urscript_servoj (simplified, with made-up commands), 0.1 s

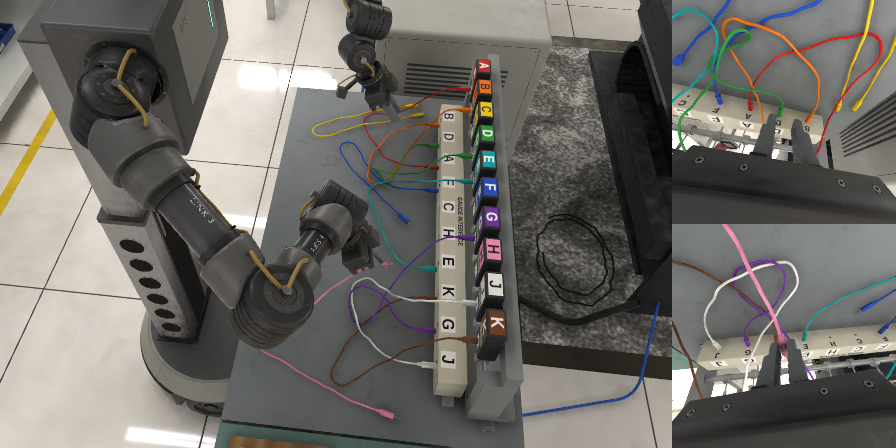R joints 64 41 -91 118 -61 -52 140, 496 -214 141, 49 10 -86, -19 98 0, 11. L joints 68 41 -97 114 -62 -52 152, 512 244 137, 50 0 -86, 0 100 0, 22. Torso joints 929. Base. Camera 473 -879 1178, -6 59 -81, 99 11 1
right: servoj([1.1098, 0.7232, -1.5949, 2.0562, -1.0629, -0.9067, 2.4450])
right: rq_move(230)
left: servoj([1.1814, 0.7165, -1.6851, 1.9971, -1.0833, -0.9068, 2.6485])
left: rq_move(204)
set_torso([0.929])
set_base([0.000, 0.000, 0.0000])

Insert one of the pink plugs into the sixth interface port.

right: servoj([1.1520, 0.5348, -1.6046, 1.9953, -1.2248, -0.9078, 2.6423])
right: rq_move(255)
left: servoj([1.1806, 0.7176, -1.6848, 1.9973, -1.0812, -0.9068, 2.6463])
set_base([0.000, 0.000, -0.0003])
